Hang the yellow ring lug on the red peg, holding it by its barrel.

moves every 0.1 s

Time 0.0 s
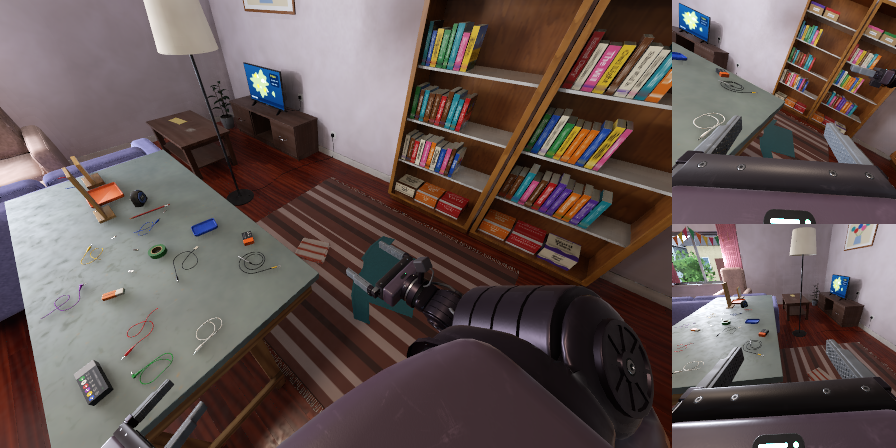C544 R519622343434516574574494567110e575602220 L423651277543512590588470462110e407593155 E463544

R500501502 L500501502
E509500
E532499
L501500501 E564497
E597496
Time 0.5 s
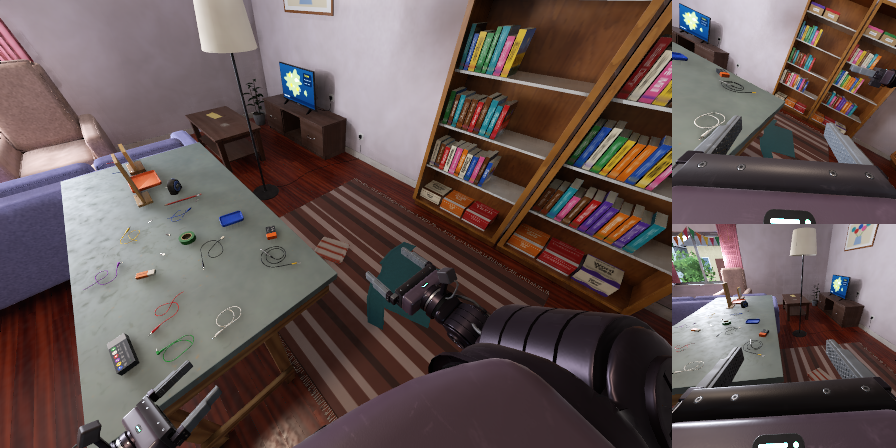C544 R538622338447515584584494554110e572602207 L432651288557512581580470448110e397593171 E472544

E623495
E638494
E640494
E629495
E605496
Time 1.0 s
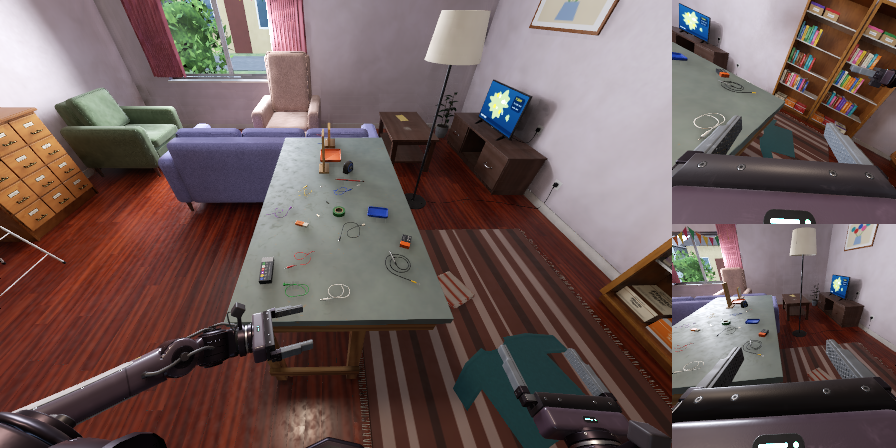C542 R601622286515515598599494486110e541603165 L489651318596512524526470408110e385594253 E513542

E571497
hold
hold
hold
hold
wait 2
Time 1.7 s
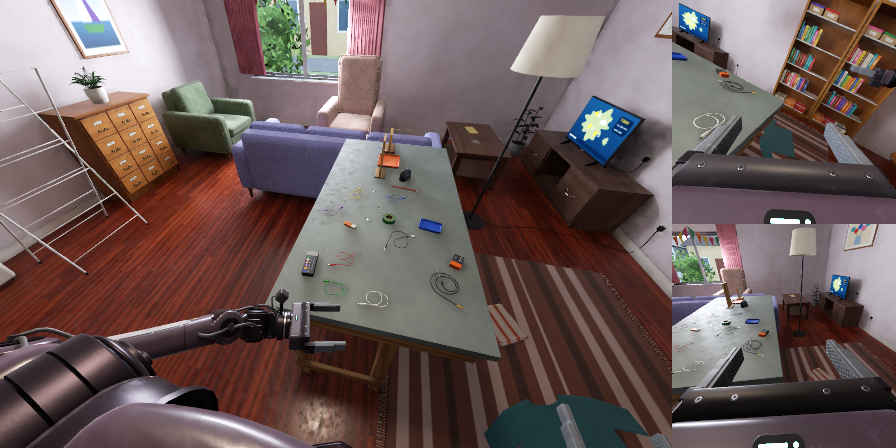C542 R611622267533515593594494468110e529603158 L506651319599512506509470405110e392594274 E524542

hold
B501501497
B503505489
B507510477
B511515465
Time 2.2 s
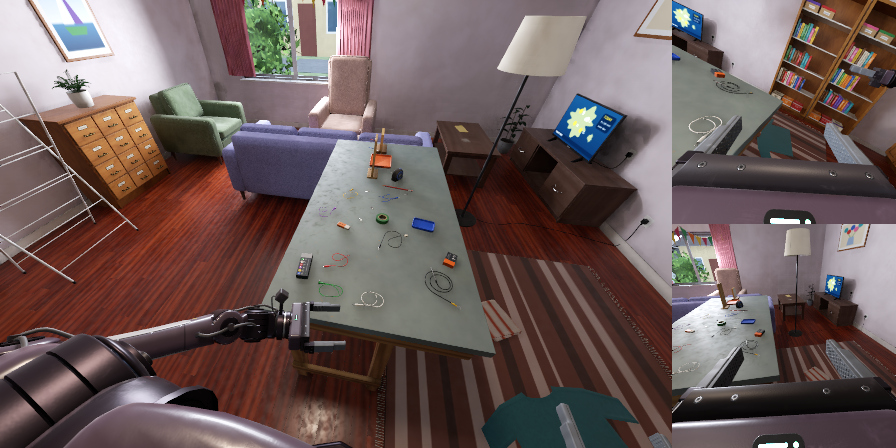C542 R610623267533515593594494468110e529603159 L505651320599512506509470405110e391594272 E524542

B515520454
B518525445
B521529437
R498499499 B522532432
B523533427
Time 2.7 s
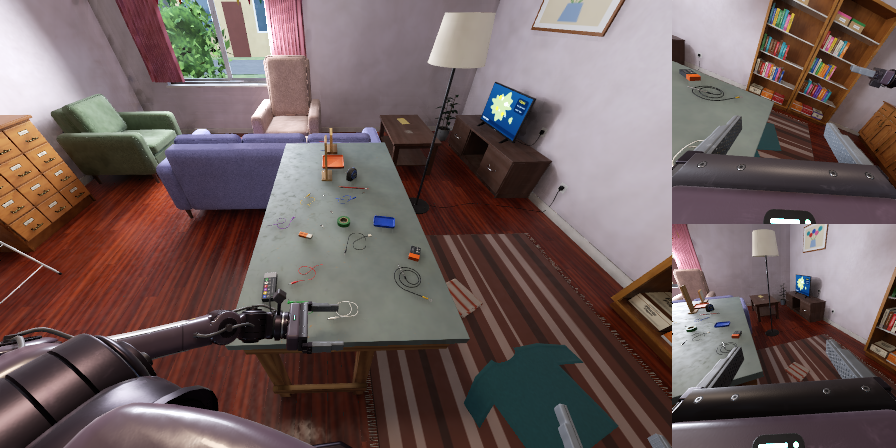C542 R608623266533516593594494468110e528602157 L504652319599512506509470405110e389593268 E524542

B524533425
B524533425
B524532427
B523529431
B521526437
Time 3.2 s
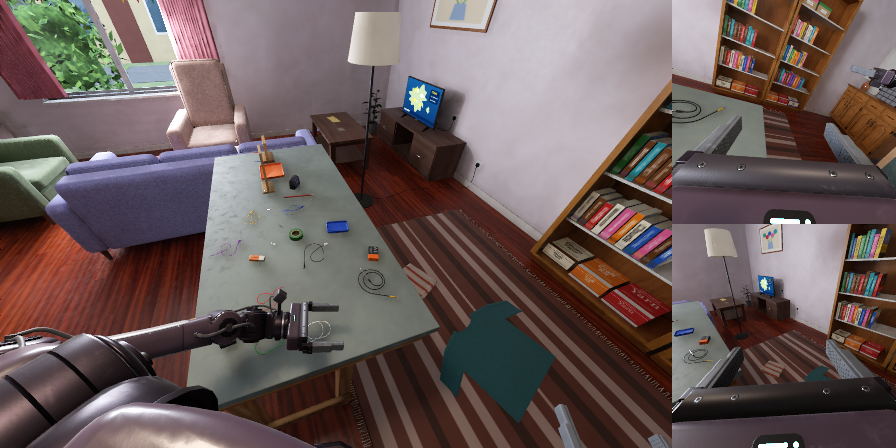C542 R609622266533516593594494468110e528602156 L504652318599512506509470405110e389593268 E524542

B517524445
B514520454
B511515465
B507510476
B503505489
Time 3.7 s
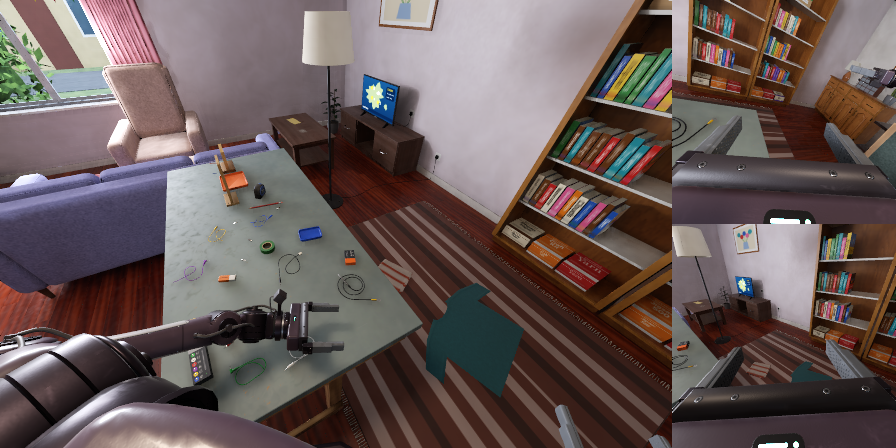C542 R609623266533516593594494468110e526602157 L504652318599512506509470405110e390593271 E524542

hold
hold
hold
hold
hold
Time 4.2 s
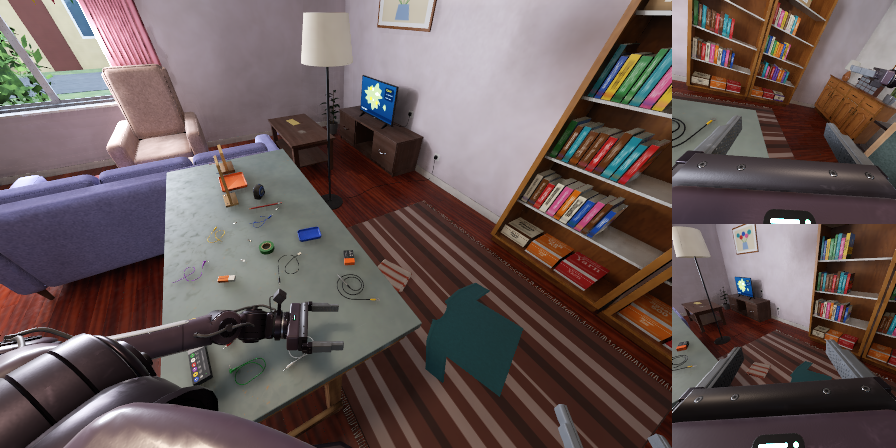C542 R609623266533516593594494468110e525602158 L504652319599512506509470405110e389593273 E524542

hold
hold
hold
L501501504501501502460
L502503511502502505460
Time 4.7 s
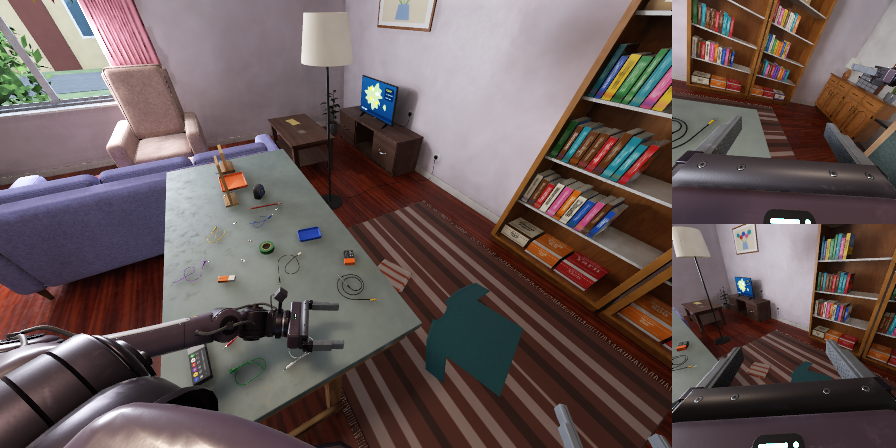C542 R609623266533516593594494468110e525602158 L504652320599514505509471405110e390593274 E524542

L504505521503503508460
L506508529504504511500
L508511534505505514500
L509513537505505516460
L510515538506506517460
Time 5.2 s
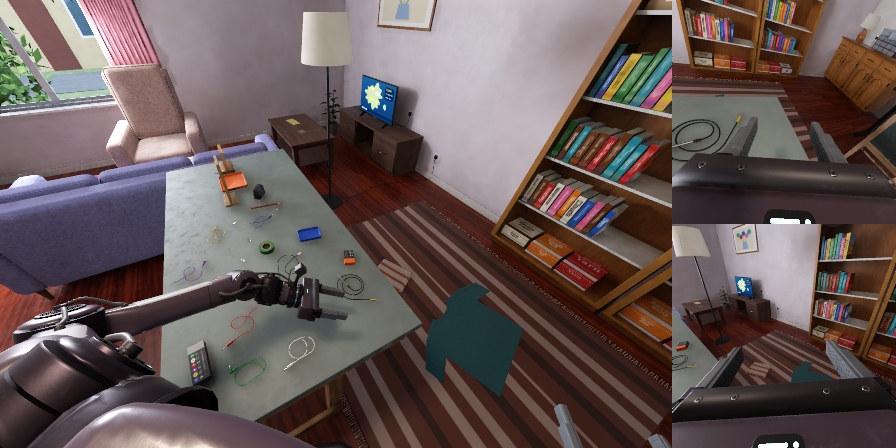C542 R609623266533516593594494468110e525602157 L508658338593537499506481402062e397595286 E524542

L512516537506506516460
L514518536507506516471
L515520534507505516500
L517522529507505516500
L519524523506505515500
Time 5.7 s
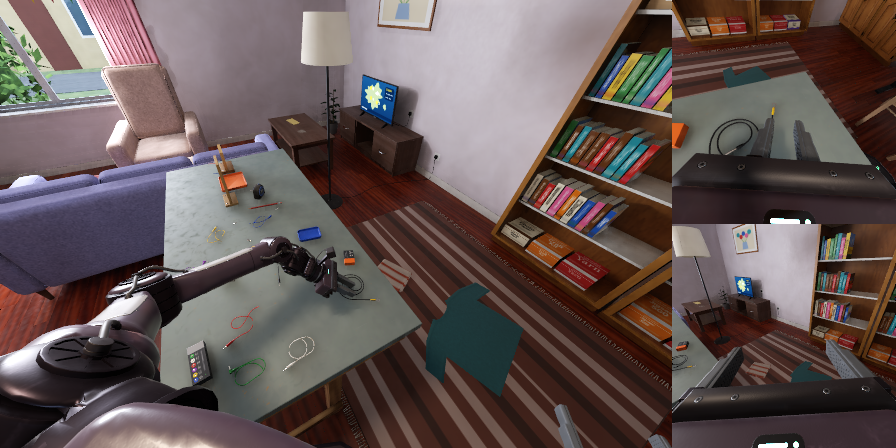C542 R608623266533516593594494468110e525602157 L516670356578563495499494400026e415598304 E524542

L518522515506504512500
L515518508505503510500
L511513503503502507500
L507508500502502504500
hold
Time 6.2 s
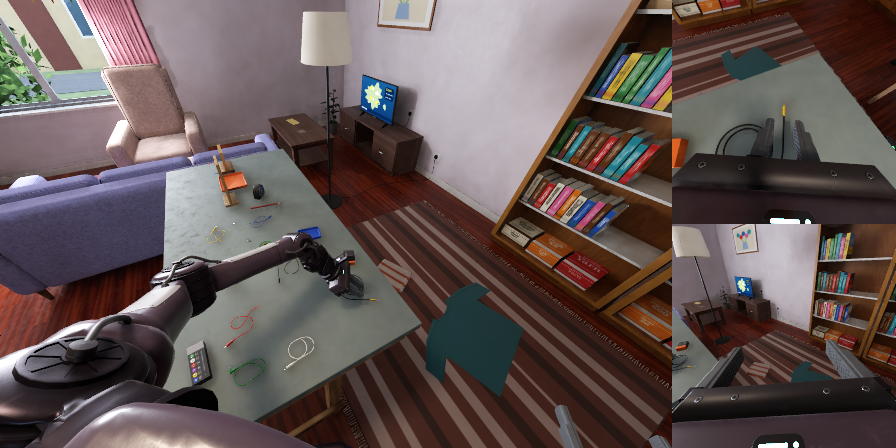C542 R608623266533516593594494468110e524601157 L522678360568573495494500400026e429599311 E524542

L501500499501500501500
hold
hold
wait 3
L500499498
hold
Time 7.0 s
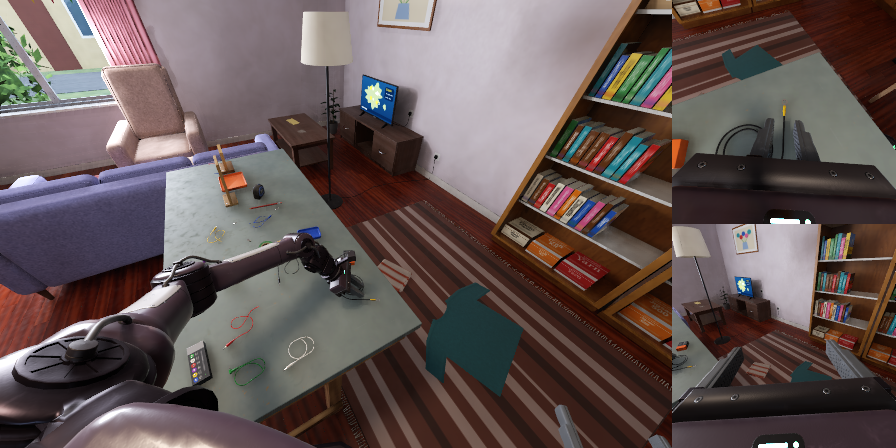C542 R608623266533516593594494468110e525602157 L523678360568573496494500400026e429599311 E524542

hold
hold
L504501498500499500500
L508504498
L514509498500499500500
L518512499500499500500
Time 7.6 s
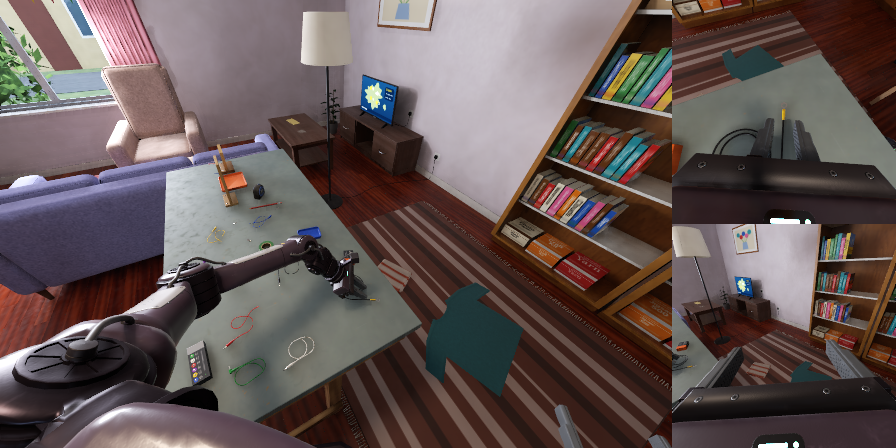C542 R608623266533516593594494468110e525602157 L526680359568573497495500400026e432600311 E524542

L517513498500499500500
L513512498500498500500
L510511498
L507509498
L504505499
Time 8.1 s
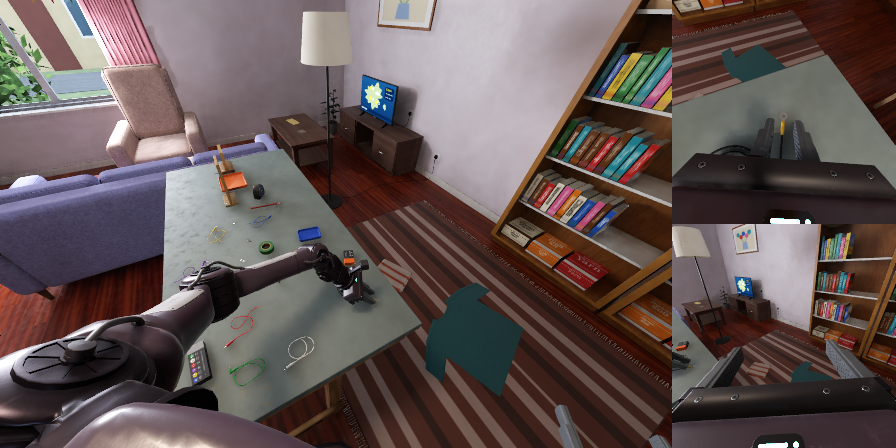C542 R608623266533516593594494468110e524601157 L533687359568573498497499400026e440603311 E524542

L502503500
hold
L500500499
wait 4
L500499499500500500474
hold
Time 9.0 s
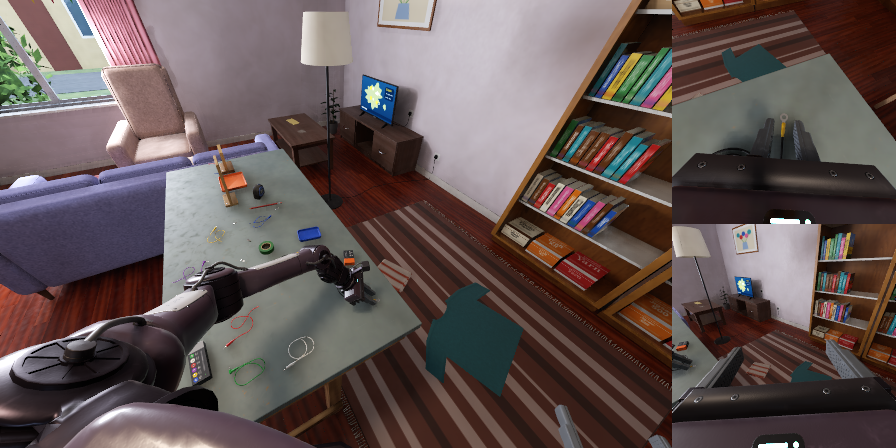C542 R608623266533516593594494468110e524601157 L534688359568573498497500400026e441603311 E524542

hold
hold
hold
hold
L500498499
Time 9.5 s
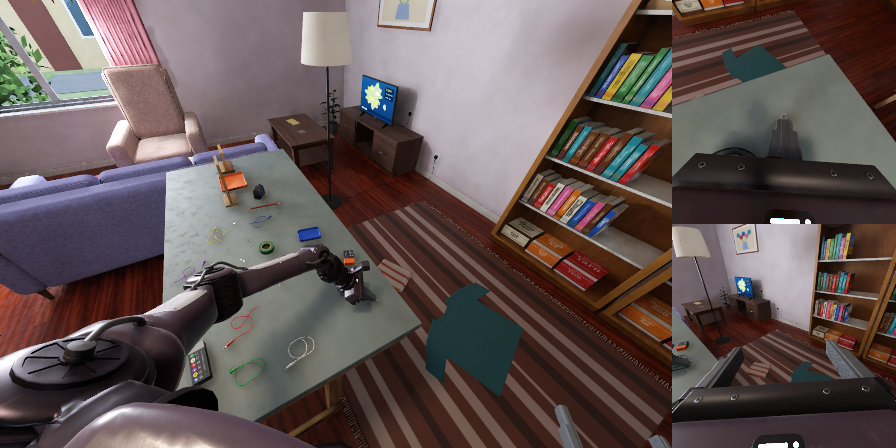C542 R608623266533516593594494468110e525602157 L534688359568573498497500400000e441603311 E524542

L500491499
L498479499
L496468498500499499500
L492459498500497499500
L489453498500496499500
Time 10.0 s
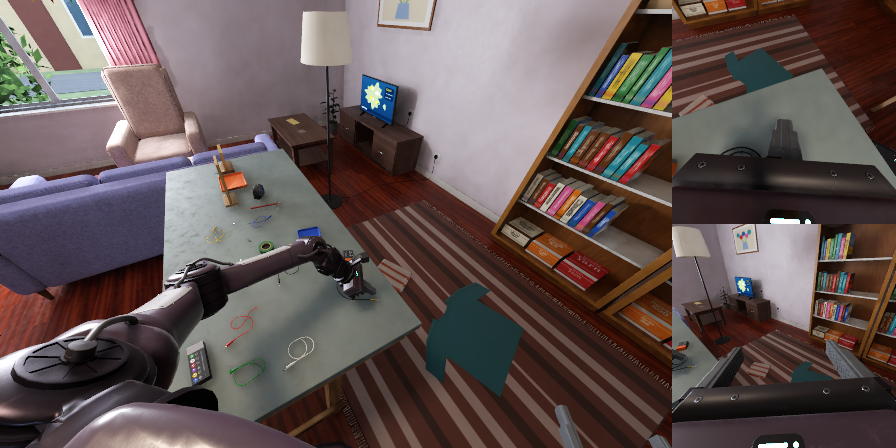C542 R608623266533516593594494468110e524601157 L532675359569573499499500400000e432600311 E524542

L488450498500495499500
L487450498500495499500
L487449498500495499500
L487449498500495499500
L487449498500494499500
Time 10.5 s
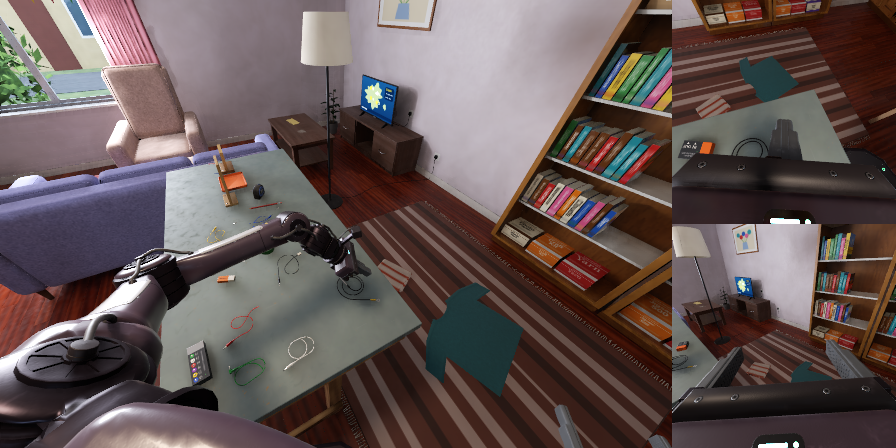C542 R608623266533516593594494468110e525602157 L525647358569572507509500400000e417592310 E524542

L486450498500494499500
L487450498500495499500
L487449498500495499500
L488449498500495498500
L488449497500495498500
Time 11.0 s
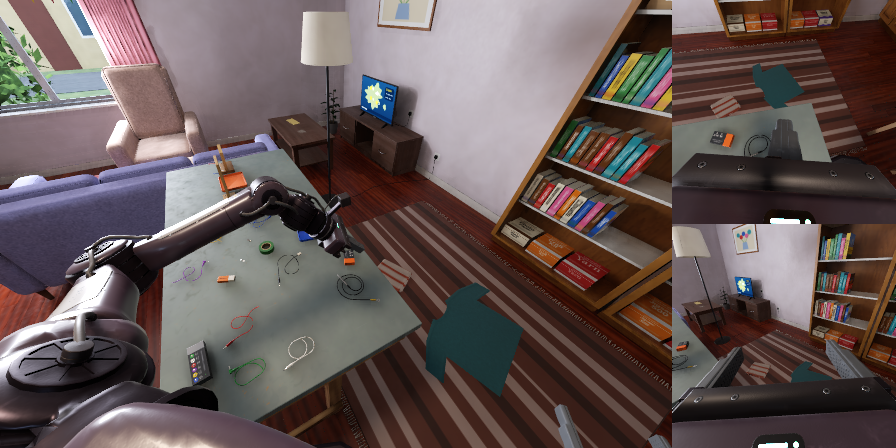C542 R608623266533516593594494468110e525602157 L517620358570570515520500402000e407582308 E524542

L488449497500495499500
L489449498500494500500
L490449498500494499500
L490449498500495499500
L490449498500495499500
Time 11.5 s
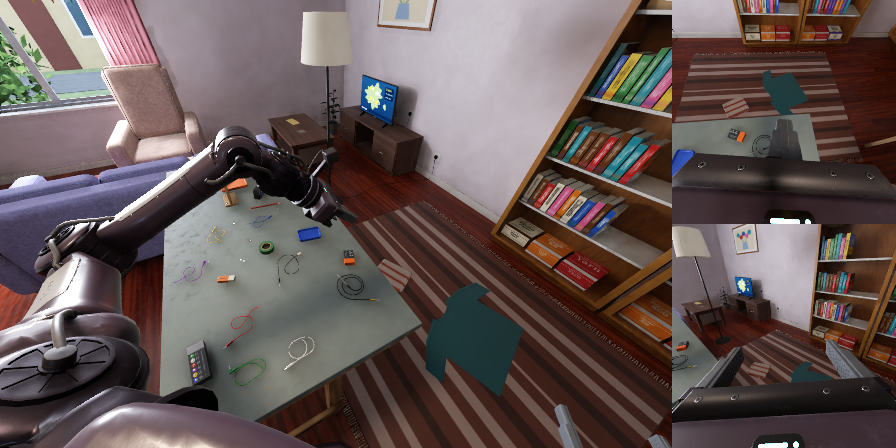C542 R608623266533516593594494468110e525602157 L511592357569569522531500405000e404572309 E524542

L490448498501495499500e498475505
L491449497501494499500e497468504
L492448497500494499500e498467503
L492448497500495499500e500467504
L492448498501495500500e502467503
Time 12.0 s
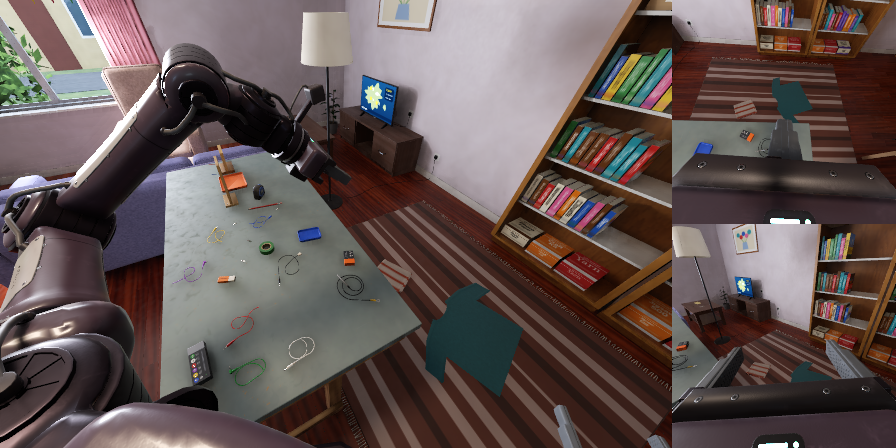C542 R608623266533516593594494468110e525602157 L506564357568567530541500409000e403557311 E524542

L493448498501494499500e504468502
L494448498500494499500e506468502
L493448498500494499500e507464499
L494446497501495499500e504459493
L495447497501495499500e504455488
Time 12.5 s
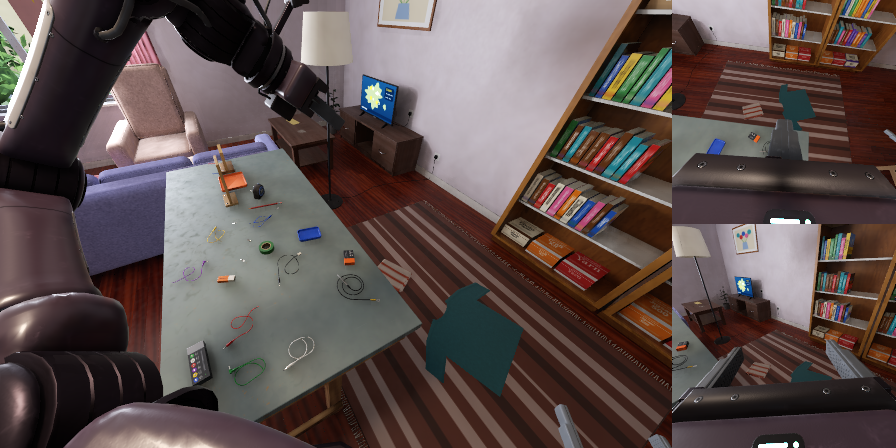C542 R608622266533516593594494468110e525602157 L502535356565566538551499414000e405537310 E524542

L495448497501494500500e505456485
L495452497502495500500e506461485
L496460498501496499500e506467485
L498469499501496499500e505475487
L498478498e505483491
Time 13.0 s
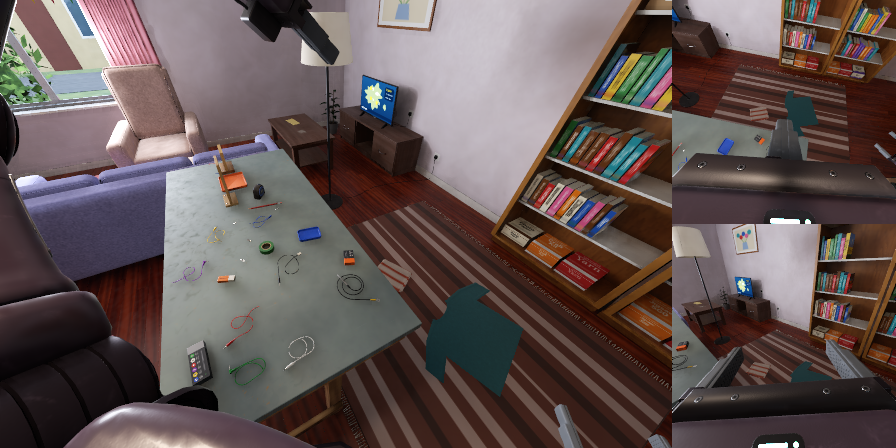C542 R608623266533516593594494468110e525602158 L500512356562564544558500419000e408517303 E524542

L499487498501499500500e503490495
L500494499
hold
L500499498
hold
hold
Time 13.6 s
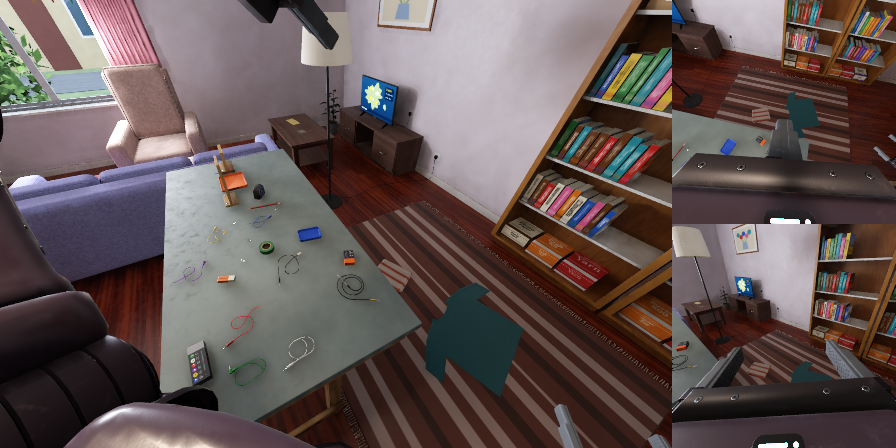C542 R608623266533516593594494468110e525602157 L499509356562564545559500419000e408515301 E524542

hold
hold
L500499498
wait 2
L501507498500501500526
L501517499499502500500e492508499
L500528500499503501500
L500537500500504501500
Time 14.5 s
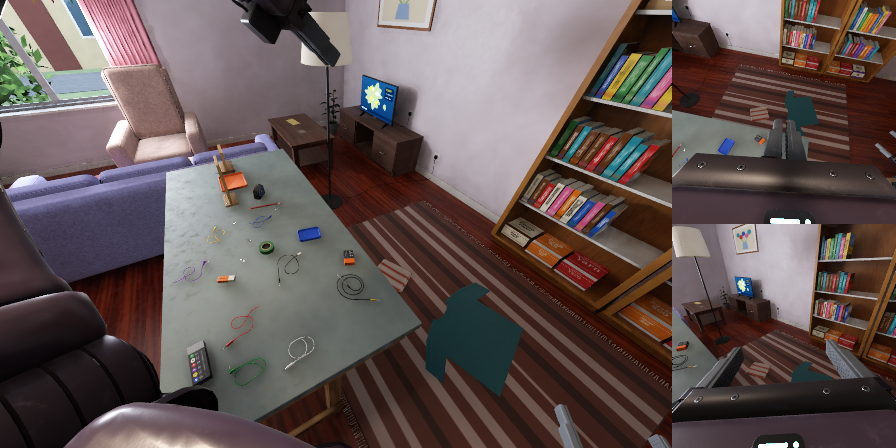C542 R608623266533516593594494468110e525602158 L500516356563565543557500418012e405518301 E524542

L501546500500506500500
L501550500499506500500
L501551500499506501500
L502551500500506501500
L502551499500507501500
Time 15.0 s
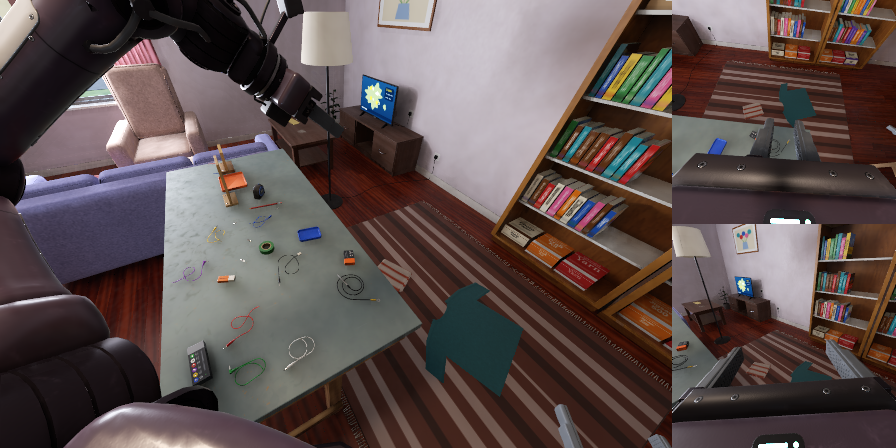C542 R608623266533516593594494468110e525602157 L500544357566566536547500412026e397534302 E524542

L502551499499507501500e489519495
L502550500499506501500
L502550500500506501500
L502551500500506501500
L502551500500506501500
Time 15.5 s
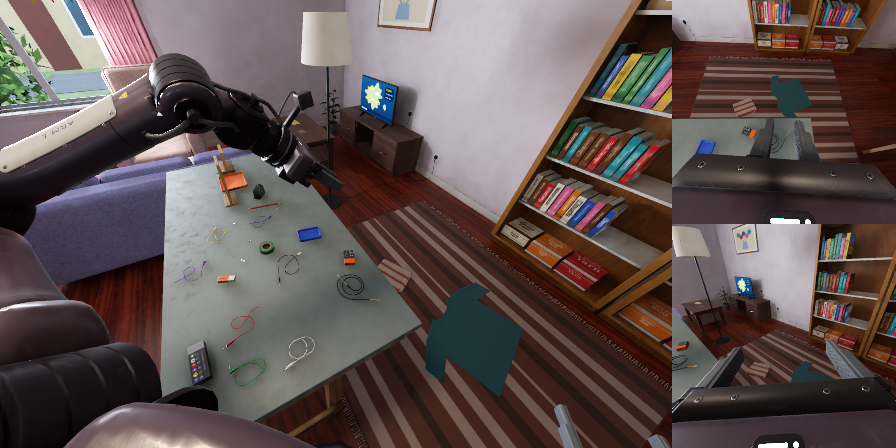C542 R608623266533516593594494468110e525602157 L501572358569568527536500407026e393543300 E524542

L502551500500506501500
L502551500499506501500
L503551500499506501500
L503551500500506501500e505504506
L503550500500506501500e506503508
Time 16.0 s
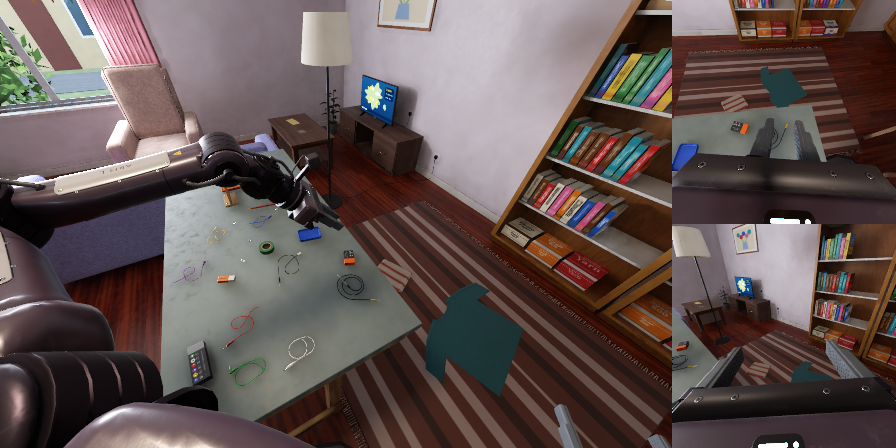C542 R608623266533516593594494468110e525602157 L503601359570570518525499403026e393548302 E524542

L503549500500506501500e509504511
L503551499500506501500
L504551500500506501500
L504551500500506501500
L505550500500506501500
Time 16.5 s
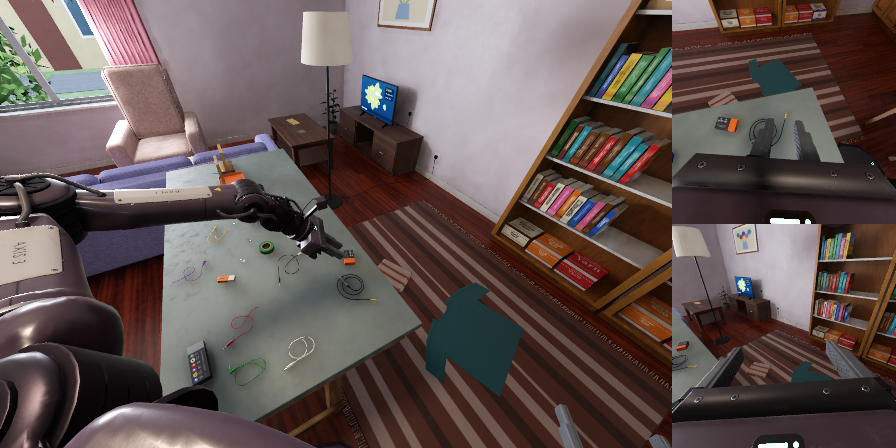C542 R608622266533516593594494468110e525602157 L505629359570571509513499401026e400552309 E524542

L505551499500506501500
L505550499501506501500e524512520
L506550499501506501500
L507549499500506501500
L507549499500505501500
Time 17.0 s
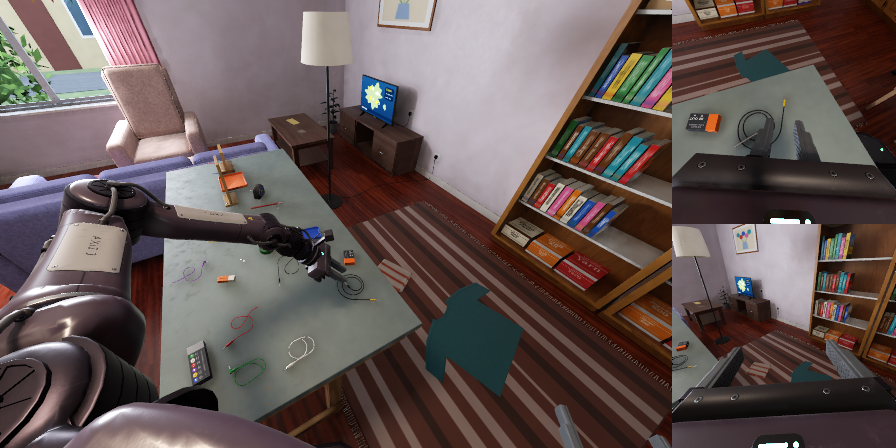C542 R608622266533516593594494468110e525602157 L508658359569572500501499400026e414560319 E524542

L508545500500505501500
L507538499
L506530499
L505521498501500500500
L504512499
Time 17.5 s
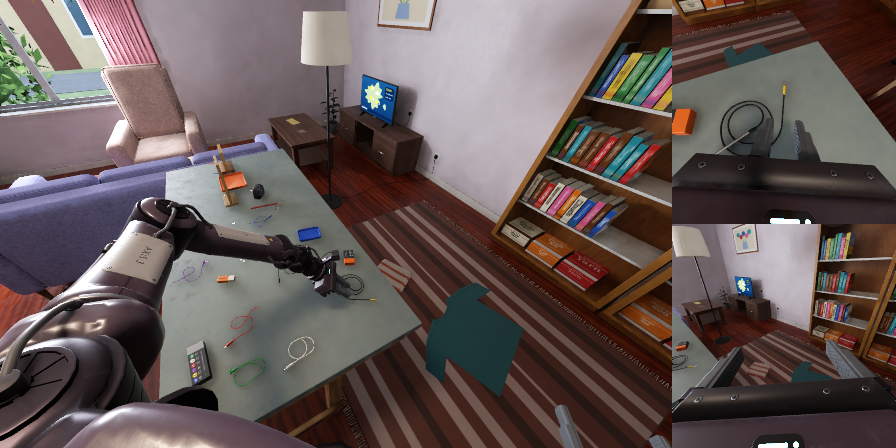C542 R608622266533516593594494468110e525601157 L511678359568573497496499400026e425572322 E524542

L502505499
hold
L500499499
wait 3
L500499500
hold
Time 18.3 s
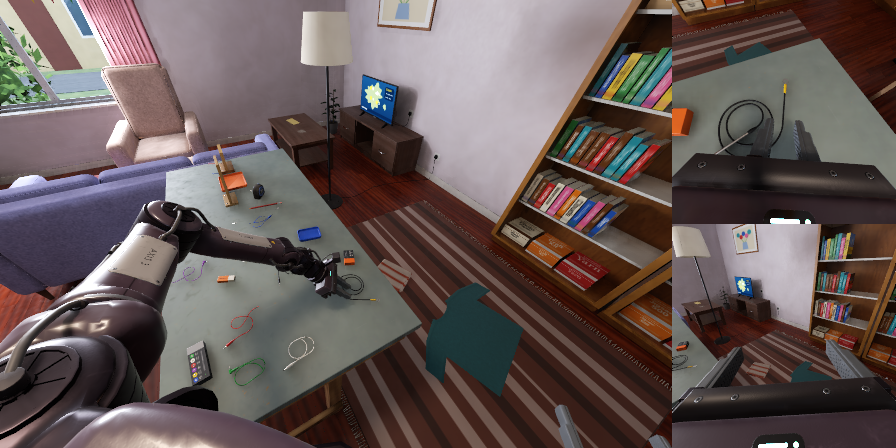C542 R608622266533516593594494468110e525601157 L512679360568573497496500400026e426573322 E524542

L500499500
hold
hold
hold
L506500498
L514502498
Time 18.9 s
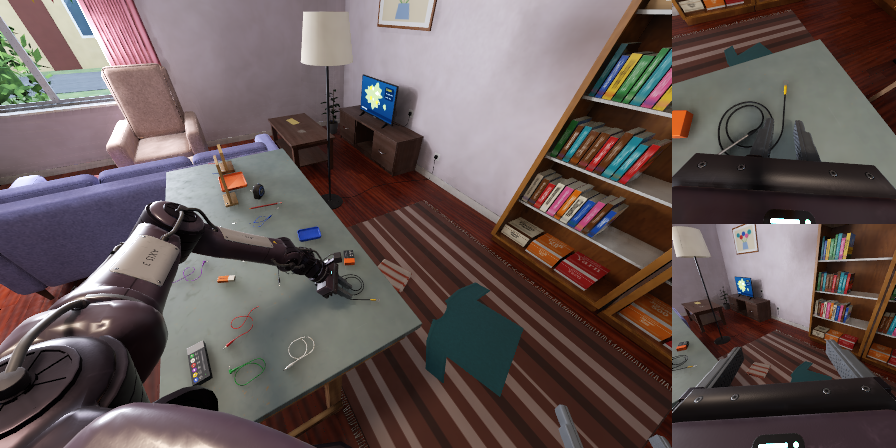C542 R608622266533516593594494468110e525602157 L514680360568573497496500400026e427573323 E524542

L523505498
L529507498500499501500
L531508497
L528509498
L523509498
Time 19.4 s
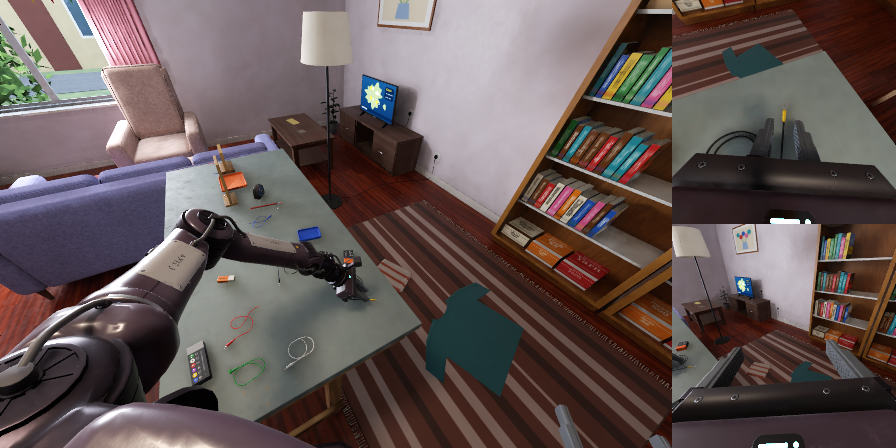C542 R608623266533516593594494468110e524601157 L528684359568573497497499400026e438578324 E524542

L518510498
L513509499
L509509498
L505506499
L502504499
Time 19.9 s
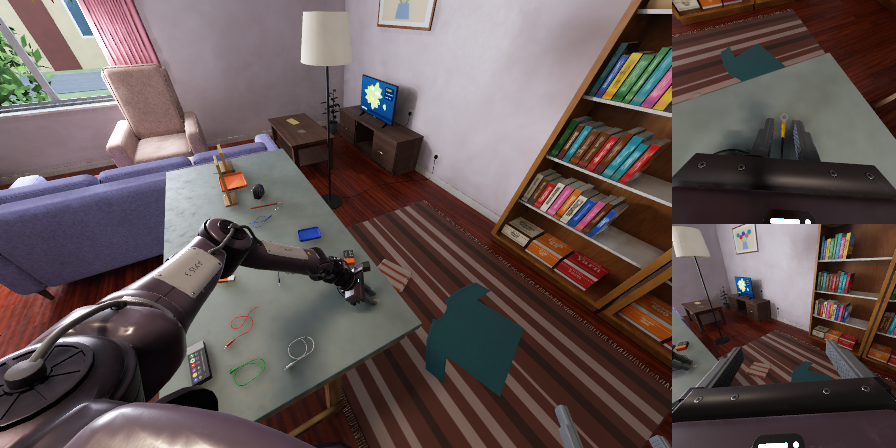C542 R608623266533516593594494468110e524601157 L534689359568573497497500400026e446583323 E524542

L500502499
hold
hold
hold
L500502499500500501474
hold
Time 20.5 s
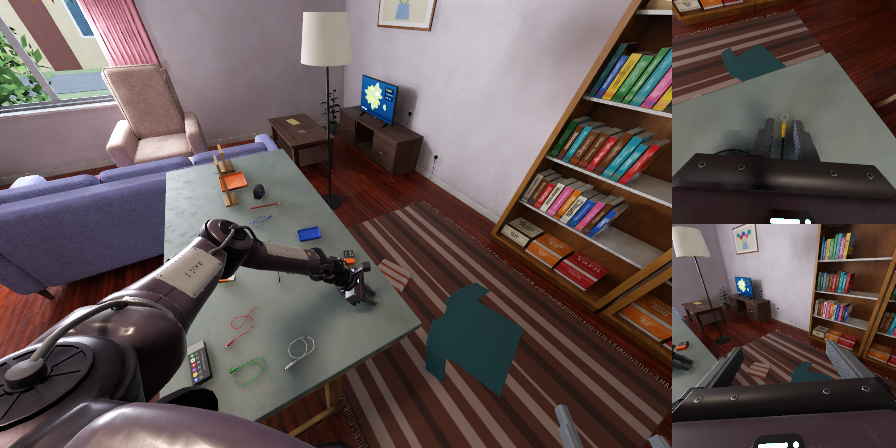C542 R608623266533516593594494468110e525602157 L534689359568573498497500400026e446584323 E524542

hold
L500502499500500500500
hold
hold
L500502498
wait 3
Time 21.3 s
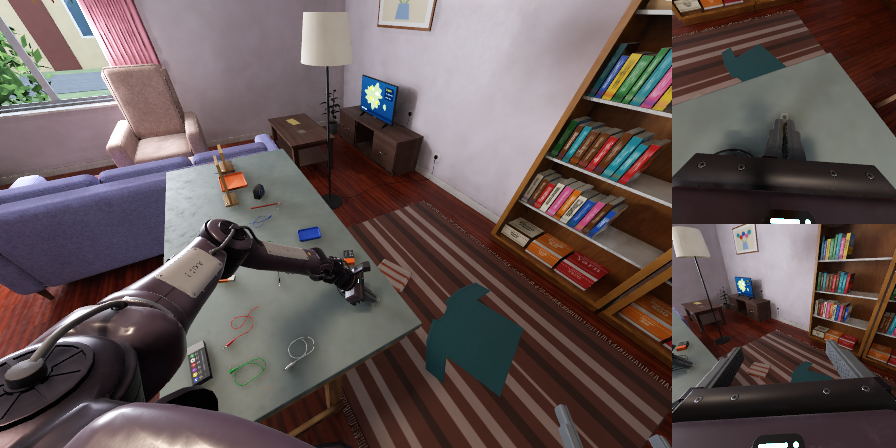C542 R608622266533516593594494468110e525602157 L534689359568573498497500400004e446584323 E524542

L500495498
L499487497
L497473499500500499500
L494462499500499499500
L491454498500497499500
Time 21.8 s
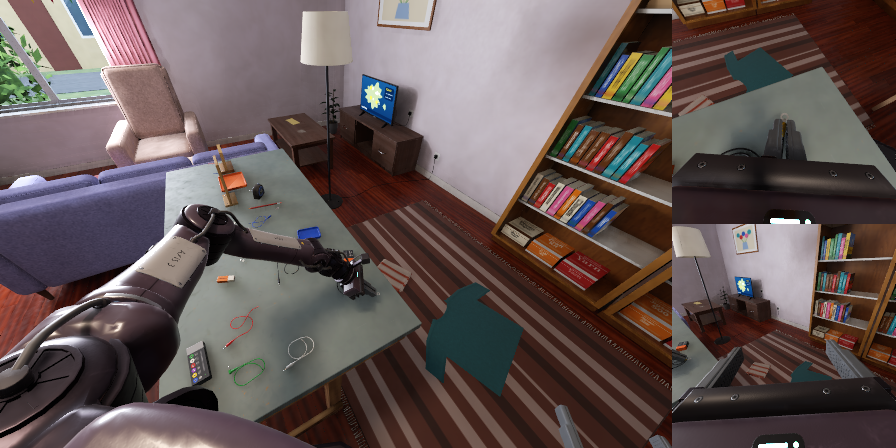C542 R608622266533516593594494468110e524601157 L532676358568573499499500400005e439576325 E524542

L489451498500495499500e470468501
L487449498500495498500
L486449498500495498500
L486449498499495499500
L487450498499495499500
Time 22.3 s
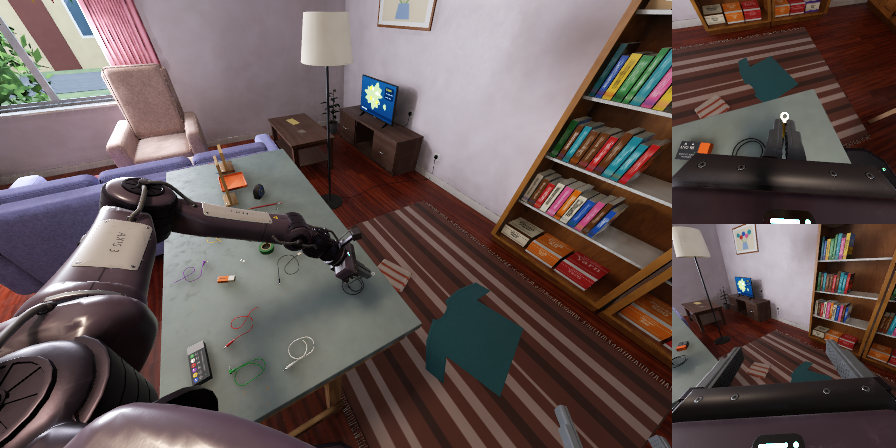C542 R608623266533516593594494468110e525602157 L525649358570571506509500400004e421561322 E524542

L487449498500494498500
L486449498500494498500
L487449498500495499500
L487450498500495499500e480482485
L488449498500495499500e479485484
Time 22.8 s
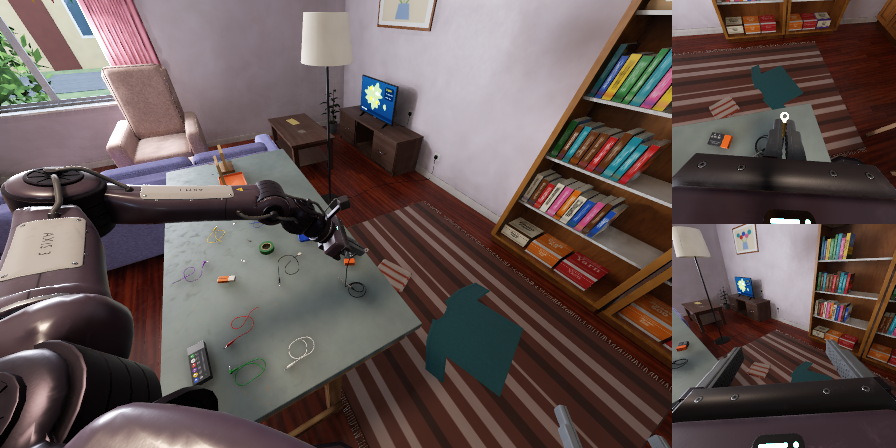C542 R608623266533516593594494468110e525602157 L518621357571569514520500402004e406551314 E524542

L489449498501495499500e481490484
L489449498501494499500e482491484
L489448498500494498500
L489449497500495498500
L490448498500495499500
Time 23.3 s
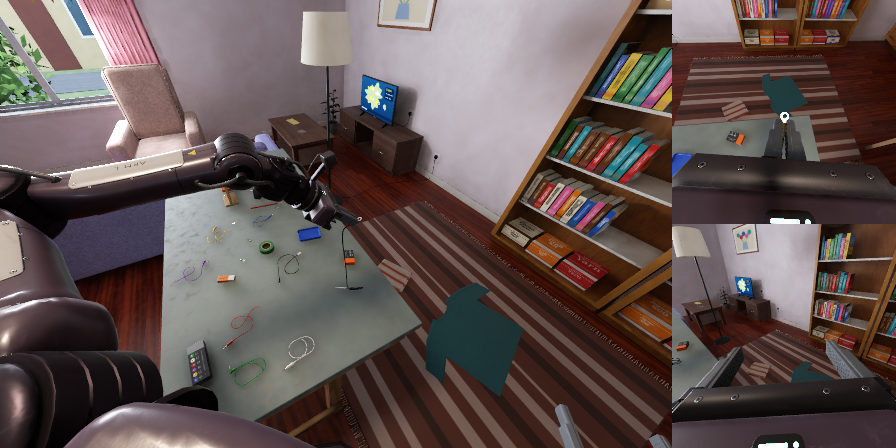C542 R608622266533516593594494468110e525602157 L511593357571566523530500405004e397546305 E524542

L491448498500494499500
L492448498501494499500
L492448498501495499500
L492448498500495499500
L492448498500494499500e502485499
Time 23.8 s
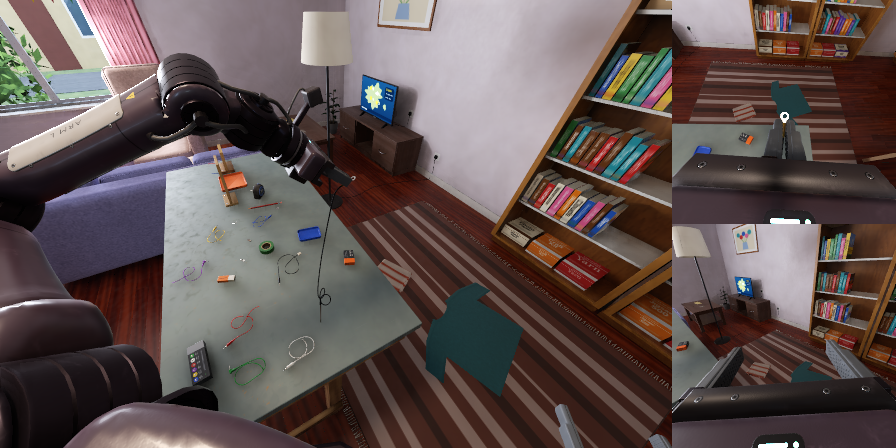C542 R608622266533516593594494468110e525602157 L506564356570565531540500409004e394542302 E524542

L493448498501494499500e503483499
L493448498501494499500e505482500
L494448497501495499500
L494447498501495499500
L494448498501494499500
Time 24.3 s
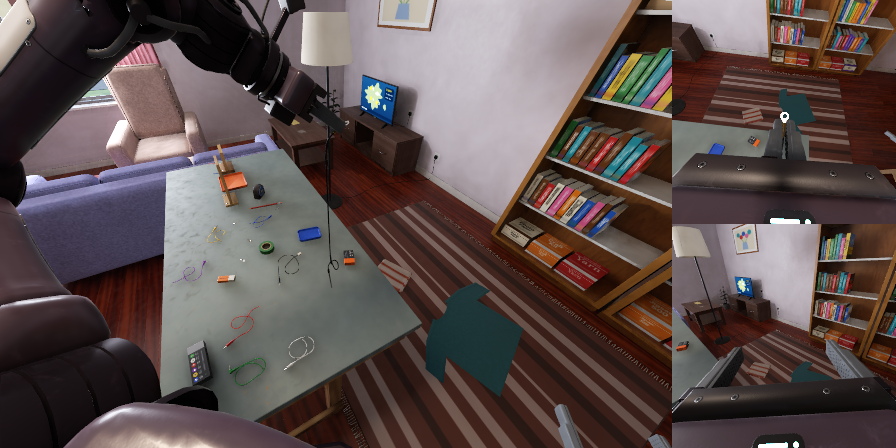C542 R608622266533516593594494468110e525602157 L502536356568562539550500413004e398533302 E524542

L495449497501494499500
L496451497501494499500e511473496
L497457498501495499500e509472492
L497464498501496499500
L497474498
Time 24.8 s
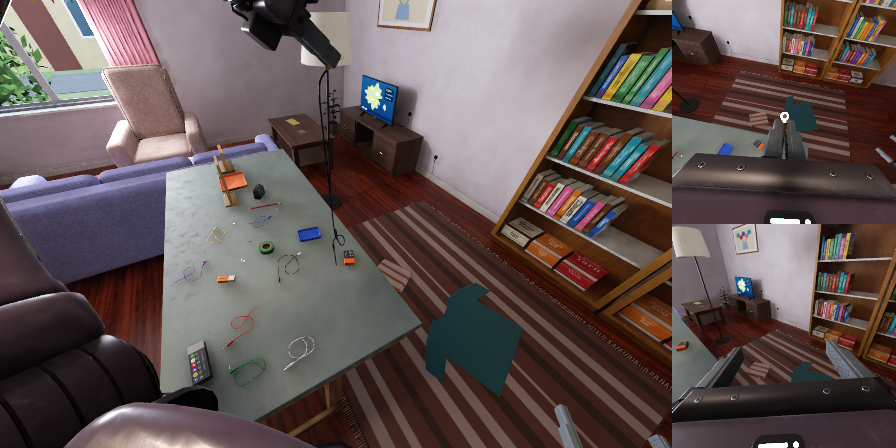C542 R608623266533516593594494468110e525602158 L500513356565561546558500418004e403520300 E524542

L498482499500498500500
L500491499
hold
L500499498
hold
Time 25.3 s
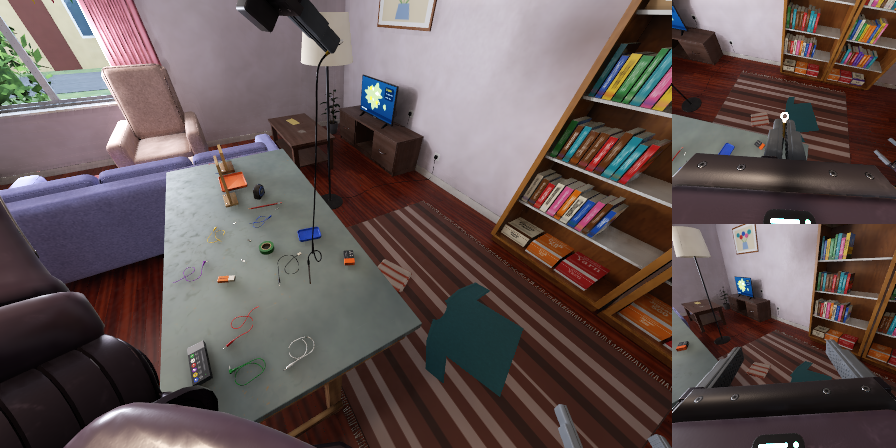C542 R608623266533516593594494468110e525602157 L499510355564561547559500419004e405517300 E524542

hold
hold
hold
L501500498
hold
